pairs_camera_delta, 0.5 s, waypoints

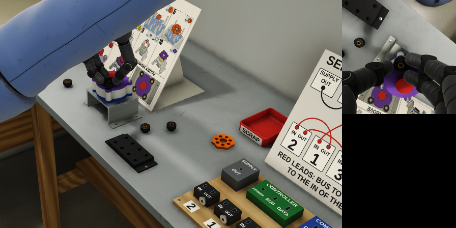R -153 -96 1363, -5 82 57, -94 -24 26, 16, tips 0 -20 176, 15 18 178, -15 18 178. Camera 832, 5 -82 -56

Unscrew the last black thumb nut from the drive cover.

position x=-2 y=+2 z=-1 rotation rx=-3.0 ry=+44.3 rz=+30.6 grip=+1 thumb thumb_x=+0 thumb_y=+0 thumb_z=+0 index index_x=+0 index_y=+0 index_z=+0 middle middle_x=+0 middle_y=+0 middle_z=+0
